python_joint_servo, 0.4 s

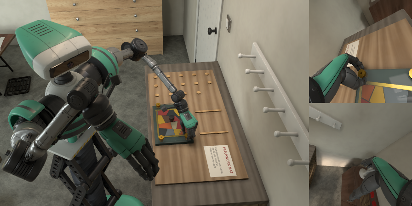R joints 120 43 -66 65 -103 106 -161, 508 -306 690, 0 0 -100, 100 0 0, 96, tips 15 -12 123, 21 106 124, 4 106 125, -13 107 122, -28 104 102. L joints 3 79 -38 99 93 -22 -30, 391 377 62, 2 -1 -100, -86 51 -2, 27, tips 15 -26 124, 24 -68 126, 6 -68 125, -10 -39 63, -22 -41 57. Torso joints 441. Base. Camera 797 -716 1319, -36 66 -66, 89 45 -4
right.servo_j([2.100, 0.745, -1.146, 1.136, -1.803, 1.845, -2.802])
right.gripper.move(0.096)
right.move_thumb(0.015, -0.012, 0.123)
right.move_index(0.021, 0.106, 0.124)
right.move_middle(0.004, 0.106, 0.125)
right.move_ring(-0.013, 0.107, 0.122)
right.move_little(-0.028, 0.104, 0.102)
left.servo_j([0.050, 1.387, -0.661, 1.729, 1.617, -0.384, -0.517])
left.gripper.move(0.027)
left.move_thumb(0.015, -0.026, 0.124)
left.move_index(0.024, -0.068, 0.126)
left.move_middle(0.006, -0.068, 0.125)
left.move_ring(-0.010, -0.039, 0.063)
left.move_little(-0.022, -0.041, 0.057)
torso.move(0.441)
base.move(0.000, 0.000, 0.000)

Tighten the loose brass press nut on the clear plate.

right.servo_j([2.100, 0.744, -1.147, 1.135, -1.803, 1.844, -2.802])
left.servo_j([0.051, 1.406, -0.686, 1.764, 1.431, -0.334, -0.264])
left.move_thumb(0.015, -0.026, 0.125)
left.move_ring(-0.010, -0.040, 0.065)
left.move_little(-0.022, -0.040, 0.058)
